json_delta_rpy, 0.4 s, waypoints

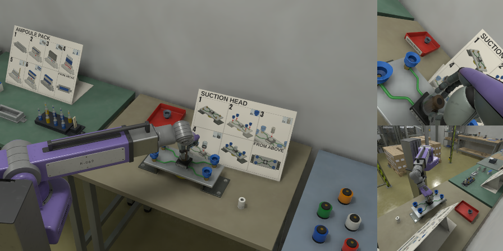R 402 -503 126, -1 -2 -100, 99 -15 -1, 37, tips 13 21 122, 24 73 123, 5 73 123, -8 29 65, -17 31 57. Camera -946 -578 1392, 77 4 -64, 7 -100 3

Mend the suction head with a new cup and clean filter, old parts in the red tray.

{"arm": {"position": {"x": -0.5, "y": 0.6, "z": 0.1}, "rotation": {"roll": 0.8, "pitch": -0.3, "yaw": 51.5}, "grip": 0.24, "thumb": {"thumb_x": 6.0, "thumb_y": 28.0, "thumb_z": -9.0}, "index": {"index_x": -2.0, "index_y": -17.8, "index_z": -3.8}, "middle": {"middle_x": 0.2, "middle_y": -15.0, "middle_z": -4.9}, "ring": {"ring_x": -0.5, "ring_y": 0.3, "ring_z": -1.2}, "little": {"little_x": 0.7, "little_y": 0.0, "little_z": 0.6}}}
